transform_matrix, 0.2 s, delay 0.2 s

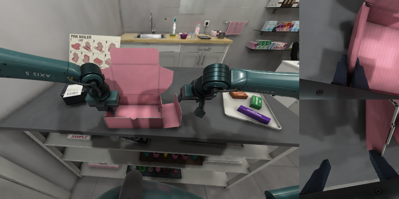R 472 -231 82, 56 -6 -83, 11 99 0, 74. L 483 119 41, 25 -3 -97, -12 -99 0, 9. Camera 114 -11 393, 77 -10 -63, -12 -99 0
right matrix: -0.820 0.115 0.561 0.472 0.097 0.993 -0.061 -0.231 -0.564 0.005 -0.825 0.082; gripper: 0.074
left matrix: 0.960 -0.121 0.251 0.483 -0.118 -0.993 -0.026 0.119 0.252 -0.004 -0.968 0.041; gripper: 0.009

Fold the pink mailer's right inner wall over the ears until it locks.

right matrix: -0.820 0.107 0.562 0.478 0.092 0.994 -0.056 -0.175 -0.565 0.005 -0.825 0.111; gripper: 0.075
left matrix: 0.961 -0.112 0.253 0.483 -0.109 -0.994 -0.026 0.119 0.254 -0.002 -0.967 0.041; gripper: 0.000
